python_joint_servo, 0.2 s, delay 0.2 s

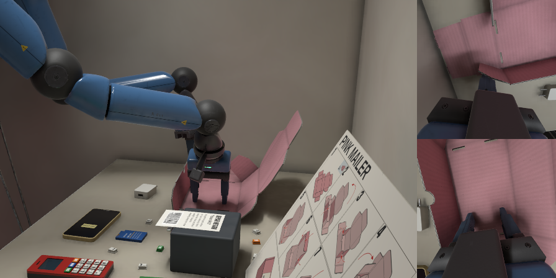R joints -20 37 43 21 -72 -72, 602 52 819, 2 36 -93, 100 -5 0, 59. L joints 8 13 88 5 -91 -34, 548 259 845, 17 -6 -98, -45 -89 -2, 0. Torso joints 724. Base. Camera 663 -1057 1233, -6 97 -24, 100 7 3
right.servo_j([-0.347, 0.642, 0.746, 0.358, -1.261, -1.263])
right.gripper.move(0.059)
left.servo_j([0.131, 0.220, 1.533, 0.083, -1.589, -0.590])
left.gripper.move(0.000)
torso.move(0.724)
base.move(0.000, 0.000, 0.000)

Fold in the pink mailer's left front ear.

right.servo_j([-0.346, 0.652, 0.701, 0.362, -1.236, -1.274])
right.gripper.move(0.060)
left.servo_j([0.055, 0.295, 1.430, 0.121, -1.562, -0.757])
